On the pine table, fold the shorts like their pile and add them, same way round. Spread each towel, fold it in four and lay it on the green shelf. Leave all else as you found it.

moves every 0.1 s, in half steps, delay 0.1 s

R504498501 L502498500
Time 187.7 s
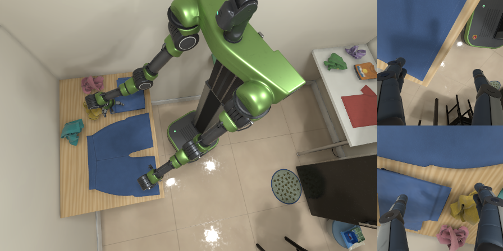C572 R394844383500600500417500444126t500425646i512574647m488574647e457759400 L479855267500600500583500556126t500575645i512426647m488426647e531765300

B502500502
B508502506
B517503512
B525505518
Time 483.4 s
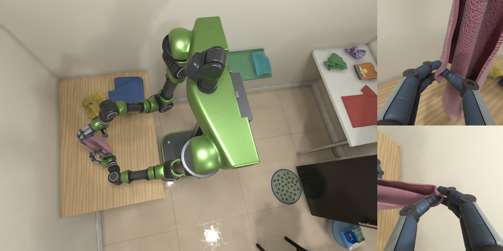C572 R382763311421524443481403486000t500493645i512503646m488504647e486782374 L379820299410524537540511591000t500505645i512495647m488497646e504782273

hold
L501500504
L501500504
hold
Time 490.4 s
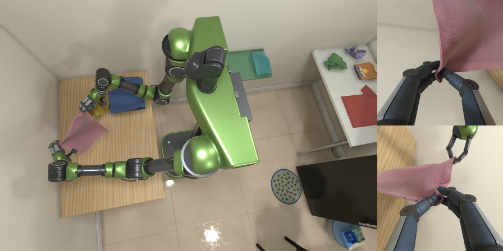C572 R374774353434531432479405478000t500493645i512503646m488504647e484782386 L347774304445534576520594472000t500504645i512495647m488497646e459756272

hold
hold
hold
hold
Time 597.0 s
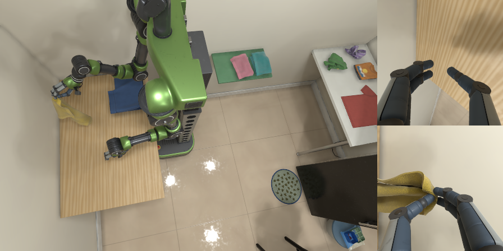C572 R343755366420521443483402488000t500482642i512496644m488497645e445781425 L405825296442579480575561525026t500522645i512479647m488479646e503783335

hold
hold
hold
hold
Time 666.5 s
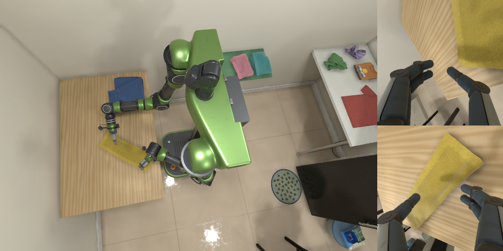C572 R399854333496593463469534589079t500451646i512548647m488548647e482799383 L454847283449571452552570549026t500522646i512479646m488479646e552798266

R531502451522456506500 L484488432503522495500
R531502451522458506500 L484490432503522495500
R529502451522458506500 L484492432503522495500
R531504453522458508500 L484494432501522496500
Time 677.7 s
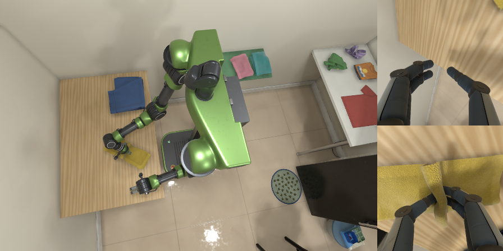C572 R415866312490599504410489543005t500488643i512510646m488511646e475794365 L444845245442579481575561525026t500522646i512479646m488479646e543801284

R493436505511490526500
R489436506511490526500
R487440507511490524500
R485444507511490522500
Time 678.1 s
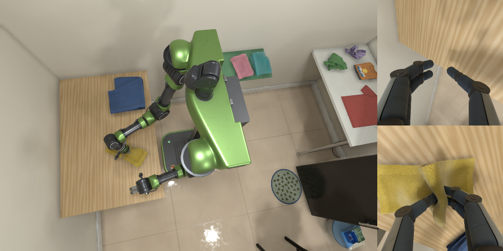C572 R414856313476597510411474537005t500489643i512510646m488511646e480796366 L444845245442579481575561525026t500522646i512479646m488479646e543801284

R487452507508492521500
R491466506
R497482505504496507500
hold
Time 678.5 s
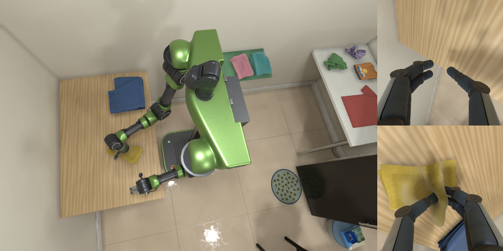C572 R411849314466593512413464532005t500489643i512510647m488512647e482797366 L444845245442579481575561525026t500522646i512479646m488479646e543801284

hold
hold
R500496502
R502488502e500490500 L502490502e500490500
R502472502e500474500 L502472502e500474500
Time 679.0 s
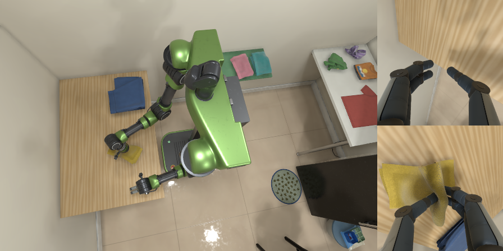C572 R411849314465593513412463531005t500489643i512510647m488512647e482797366 L444845245442579481575561525026t500522646i512479646m488479646e543801284

R502454502e500458500 L502452502e500458500
R502438502e500448498 L502436502e498448498
R502434502e498444498 L502434502e498444498
R500434502e498442498 L500434502e498444498
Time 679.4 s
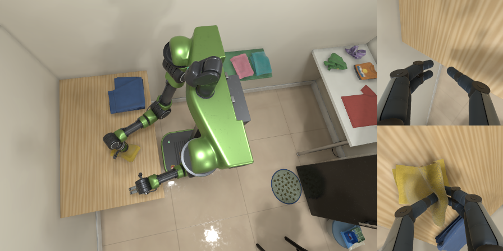C572 R411843314465593513412463531005t500489643i512510647m488512647e482792366 L444839245442579481575561525026t500522646i512479646m488479646e543795284

R500440502e498442498 L500440502e498444498
R500450502e500444500 L500450502e500444500
R502468502e500456500 Le502456500
hold
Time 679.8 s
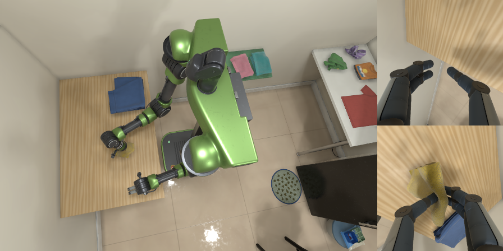C572 R411833314465593513412463531005t500489643i512510647m488512647e482782366 L444829245442579481575561525026t500522646i512479646m488479646e542786284

hold
hold
hold
hold
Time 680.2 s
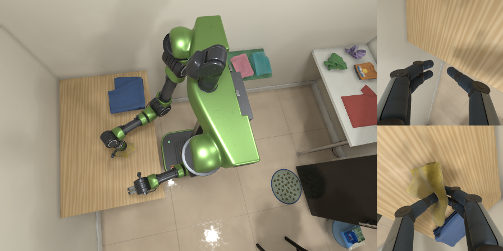C572 R411831314465593513412463531005t500489643i512510647m488512647e482779366 L444828245442579481575561525026t500522646i512479646m488479646e543783284

hold
hold
hold
hold
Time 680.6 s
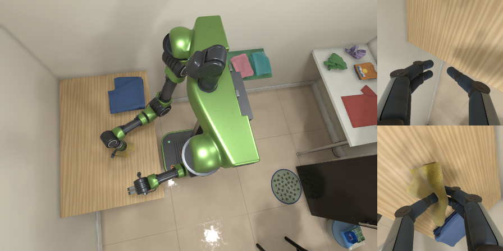C572 R411831314465593513412463531005t500489643i512510647m488512647e482779366 L444828245442579481575561525026t500522646i512479646m488479646e543783284

hold
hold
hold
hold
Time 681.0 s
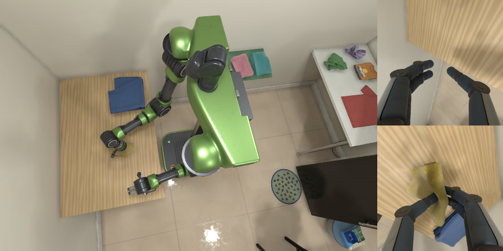C572 R411831314465593513412463531005t500489643i512510647m488512647e482779366 L444828245442579481575561525026t500522646i512479646m488479646e543783284

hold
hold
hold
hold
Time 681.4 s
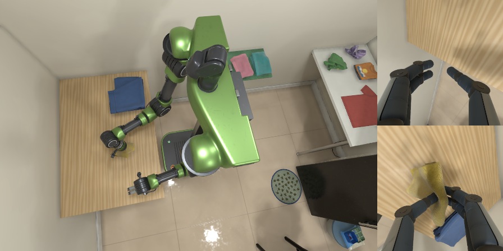C572 R411831314465593513412463531005t500489643i512510647m488512647e482779366 L444828245442579481575561525026t500522646i512479646m488479646e543783284

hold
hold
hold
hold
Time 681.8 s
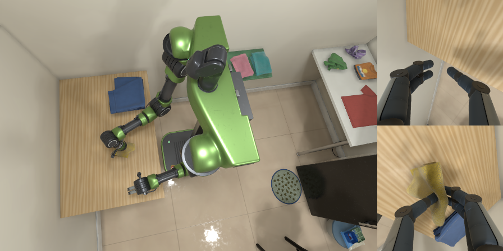C572 R411831314465593513412463531005t500489643i512510647m488512647e482779366 L444828245442579481575561525026t500522646i512479646m488479646e543783284

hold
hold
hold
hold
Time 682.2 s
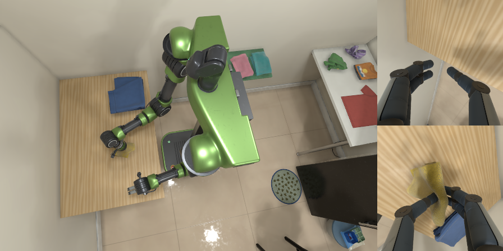C572 R411831314465593513412463531005t500489643i512510647m488512647e482779366 L444828245442579481575561525026t500522646i512479646m488479646e543783284

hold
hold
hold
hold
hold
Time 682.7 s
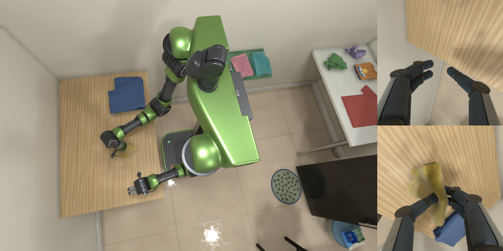C572 R411831314465593513412463531005t500489643i512510647m488512647e482779366 L444828245442579481575561525026t500522646i512479646m488479646e543783284

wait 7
R497486507502494510500
R491472514504490520500
R486460521506486529500
R483452528507482533500
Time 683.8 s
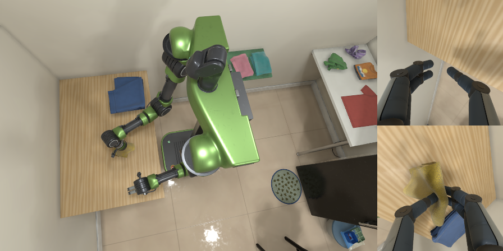C572 R410830314461591513413459529005t500489643i512510647m488512647e483780367 L444828245442579481575561525026t500522646i512479646m488479646e543783284

R482450534509480535500
R481446538509480537500
R480444545510480539500
R481442549508478539500t500525486
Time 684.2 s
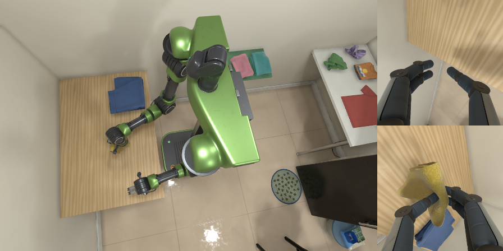C572 R406821320442581511421441517004t500490642i512511647m488512647e489782371 L444828245442579481575561525026t500522646i512479646m488479646e543783284

R480440555507478535500
R480440561504476530500
R479438567501476526500
R480440571500476522500
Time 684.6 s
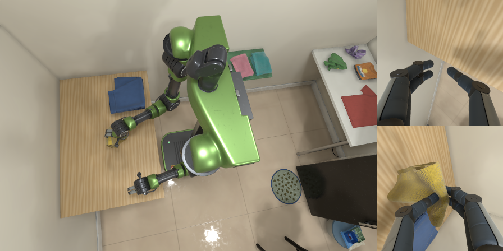C572 R403813327428569506431428507004t500490642i512511647m488512647e496784377 L444828245442579481575561525026t500522646i512479646m488479646e543783284

R479440576500476522500
R479442578500476520500
R479444580500478520500 L502498500
R481446579500480518500
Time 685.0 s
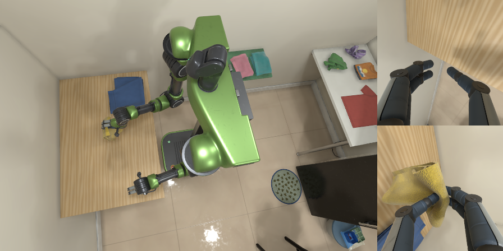C572 R398802340420559494441419498004t500491642i512511647m488512647e502785383 L444828245442579481575561525026t500522646i512479646m488479646e543783284

R483450577500480518500
R486454570501482516500
R490468551500488512500
hold
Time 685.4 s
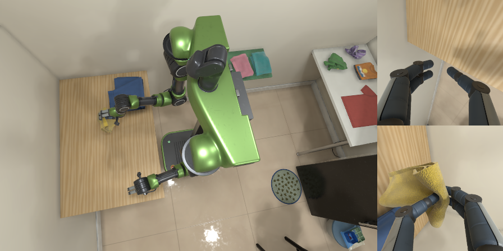C572 R395794352416552485449414492004t500491642i512511647m488512647e507785386 L444828245442579481575561525026t500522646i512479646m488479646e542783284

R500492510501498504500
hold
hold
R502498502
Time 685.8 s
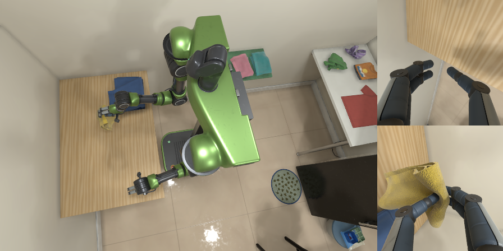C572 R395793354415550483451413491004t500491642i512511647m488512647e508785387 L444828245442579481575561525026t500522646i512479646m488479646e542783284

R502498502
hold
hold
hold
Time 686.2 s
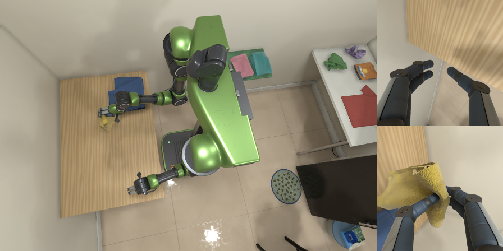C572 R395793354415550484451413491004t500491642i512511647m488512647e508785387 L444828245442579481575561525026t500522646i512479646m488479646e542783284

hold
hold
hold
hold
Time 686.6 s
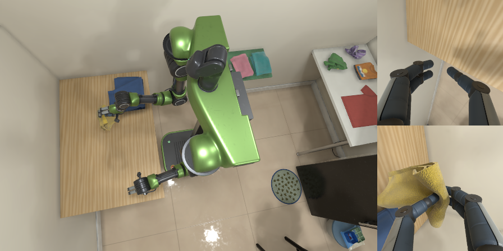C572 R395793354415550484451413491004t500491642i512511647m488512647e508785387 L444828245442579481575561525026t500522646i512479646m488479646e542783284

hold
hold
hold
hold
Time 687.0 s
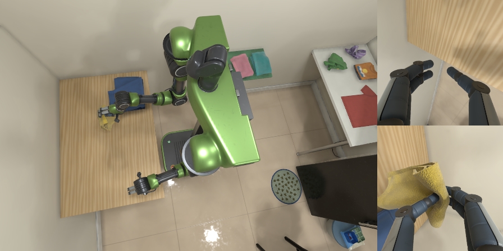C572 R395793354415550484451413491004t500491642i512511647m488512647e508785387 L444828245442579481575561525026t500522646i512479646m488479646e542783284

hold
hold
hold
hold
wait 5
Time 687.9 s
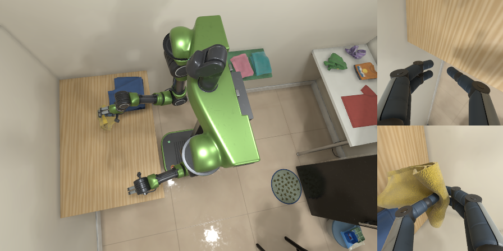C572 R395793354415550484451413491004t500491642i512511647m488512647e508785387 L444828245442579481575561525026t500522646i512479646m488479646e542783284

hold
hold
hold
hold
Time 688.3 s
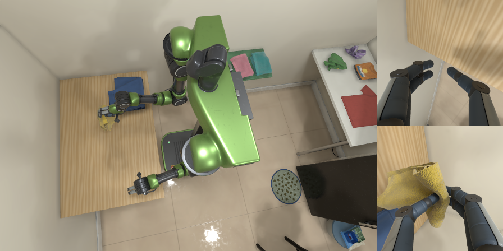C572 R395793354415550484451413491004t500491642i512511647m488512647e508785387 L444828245442579481575561525026t500522646i512479646m488479646e542783284

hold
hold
B499500496
B497499490
B496498482
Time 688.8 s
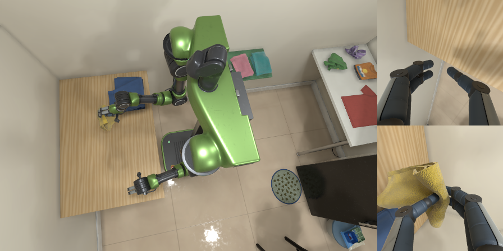C572 R395793354415550484451413491004t500491642i512511647m488512647e508785387 L444828245442579481575561525026t500522646i512479646m488479646e542783284

B494498475
B492498467
B490497461
B489497455
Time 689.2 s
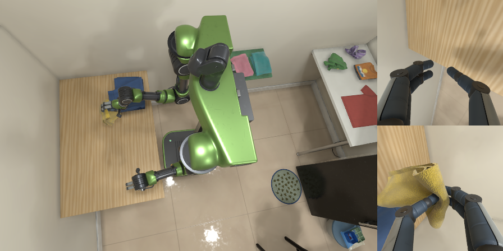C572 R398793365414550490450413494004t500491642i512511647m488512647e514785390 L440828253441579485577561520026t500522646i512479646m488479646e541783285

B487497449
B486496442
B484495437
B483496432
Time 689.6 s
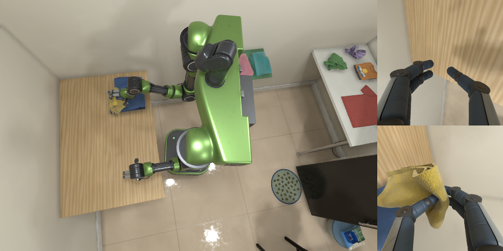C572 R409793387413550502450413502004t500491642i512511647m488512647e527785395 L434828270439579494579561508026t500522646i512479646m488479646e539783287

B482496428
B482495424
B480495421
B479495418
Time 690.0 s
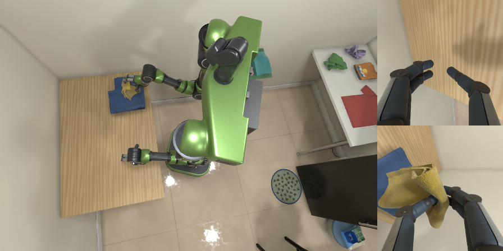C572 R430793415416550520452413512004t500491642i512511647m488512647e547785398 L430827296439579506579561492026t500522646i512479646m488479646e536783291

B479495415
B479495413
B478495412
B478494412
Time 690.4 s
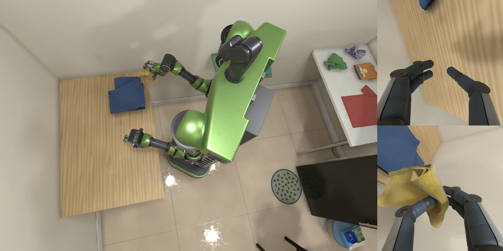C572 R456793439422550538455413522003t500491642i512510647m488512647e570785397 L431827322442579519575561475026t500522646i512479646m488479646e533783296

B478494412
B478495413
B478495414
B479495416
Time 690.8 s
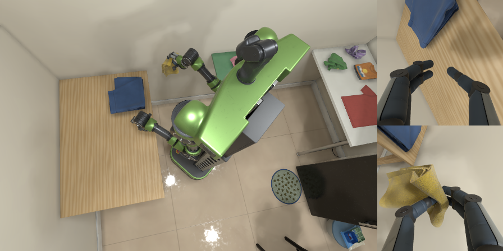C572 R499793462436550558463413534003t500491642i512510647m488512647e593785390 L442828357450579535565561455026t500522646i512479646m488479646e532783301

B480495419
B481495422
B482495425
B483496429
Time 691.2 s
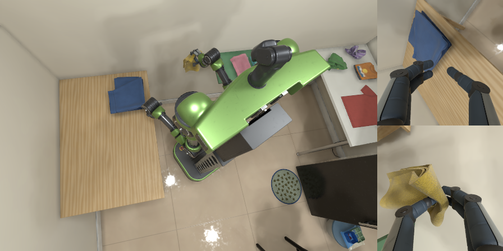C572 R538793470451550572472413541003t500491642i512510647m488512647e613785378 L458827382459579546553561441026t500522646i512479646m488479646e532783307

B484496434
B485496440
B486496445
B488497451
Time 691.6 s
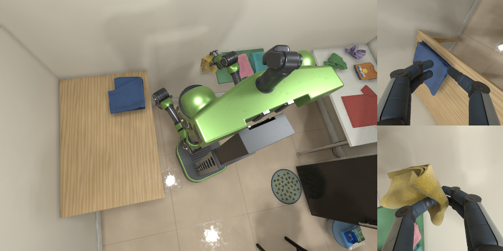C572 R567793470465550579480413546003t500491642i512510647m488512647e626785366 L472828397468579552541561433026t500522646i512479646m488479646e533783311

B489497457
B491497464
B493498471
B495498478
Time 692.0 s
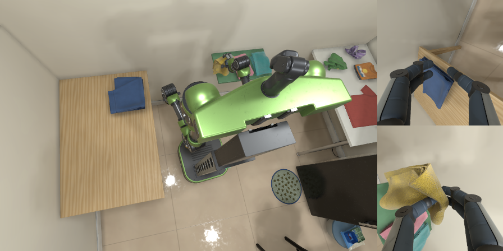C572 R592793466477550584487413548003t500491642i512509646m488512647e634785356 L487827408476579556531561427026t500522646i512479646m488479646e534783313

B496499485
B498499492
hold
hold
